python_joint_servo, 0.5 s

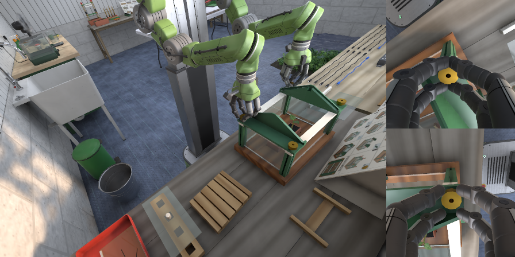R joints -9 -37 74 68 131 132 -36, 412 -148 207, 0 0 -100, -100 7 0, 13, tips 18 -14 147, 18 15 147, -18 15 147, -18 -15 147. L joints -7 -27 57 79 55 -141 -62, 420 153 203, 0 0 -100, 56 83 0, 0, tips 19 3 145, 18 -6 146, -18 -9 146, -18 4 145. Torso joints 837. Base. Camera 751 -569 661, -64 36 -68, 61 77 -17
right.servo_j([-0.153, -0.638, 1.287, 1.180, 2.289, 2.312, -0.625])
right.gripper.move(0.013)
right.move_thumb(0.018, -0.014, 0.147)
right.move_index(0.018, 0.015, 0.147)
right.move_middle(-0.018, 0.015, 0.147)
right.move_ring(-0.018, -0.015, 0.147)
left.servo_j([-0.128, -0.465, 0.999, 1.379, 0.961, -2.466, -1.076])
left.gripper.move(0.000)
left.move_thumb(0.019, 0.003, 0.145)
left.move_index(0.018, -0.006, 0.146)
left.move_middle(-0.018, -0.009, 0.146)
left.move_ring(-0.018, 0.004, 0.145)
torso.move(0.837)
base.move(0.000, 0.000, 0.000)

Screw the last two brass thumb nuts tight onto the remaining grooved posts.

right.servo_j([-0.156, -0.704, 1.415, 1.068, 2.345, 2.226, -1.227])
right.move_index(0.018, 0.015, 0.146)
right.move_middle(-0.018, 0.005, 0.147)
right.move_ring(-0.018, -0.006, 0.147)
left.servo_j([-0.125, -0.385, 0.848, 1.494, 1.039, -2.565, -1.948])
left.move_thumb(0.019, -0.004, 0.143)
left.move_index(0.018, 0.006, 0.140)
left.move_middle(-0.018, 0.002, 0.141)
left.move_ring(-0.018, -0.008, 0.141)
torso.move(0.838)
